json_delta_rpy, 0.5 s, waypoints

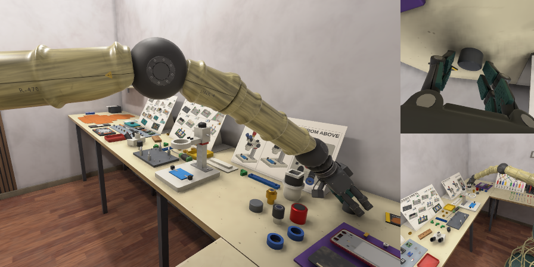R 1052 -732 32, 54 -46 -71, 64 77 0, 56. Base. Camera 299 -826 393, 66 70 -25, 73 -68 2

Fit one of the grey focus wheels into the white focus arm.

{"arm": {"position": {"x": 0.1, "y": 0.1, "z": 0.1}, "grip": 0.25}}
